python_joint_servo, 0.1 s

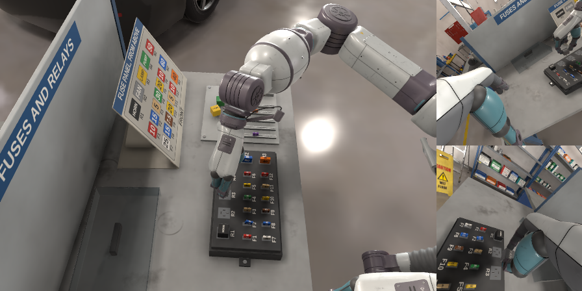R joints 139 51 -92 106 109 -57 -16, 728 -96 122, 3 2 -100, 36 93 3, 10, tips 22 37 153, 23 80 155, 9 55 79. L joints 151 70 -67 136 -84 101 -114, 502 248 288, 0 0 -100, -100 0 0, 119, tips 22 14 152, 30 -130 154, 6 -130 154. Torso joints 279. Camera 740 411 905, 1 -63 -77, -100 -4 1
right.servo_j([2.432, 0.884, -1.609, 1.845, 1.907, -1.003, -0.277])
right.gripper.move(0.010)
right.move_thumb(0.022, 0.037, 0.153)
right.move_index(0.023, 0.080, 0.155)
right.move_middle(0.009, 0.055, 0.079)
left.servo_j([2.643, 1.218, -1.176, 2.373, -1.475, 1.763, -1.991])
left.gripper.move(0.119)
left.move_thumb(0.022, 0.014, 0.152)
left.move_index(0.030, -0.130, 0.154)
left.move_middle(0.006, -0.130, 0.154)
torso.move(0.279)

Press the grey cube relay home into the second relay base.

right.servo_j([2.384, 0.823, -1.578, 1.791, 1.999, -1.034, -0.458])
right.gripper.move(0.000)
right.move_thumb(0.023, 0.052, 0.149)
right.move_index(0.025, 0.065, 0.151)
right.move_middle(0.009, 0.055, 0.078)
left.servo_j([2.645, 1.217, -1.175, 2.373, -1.473, 1.764, -1.990])
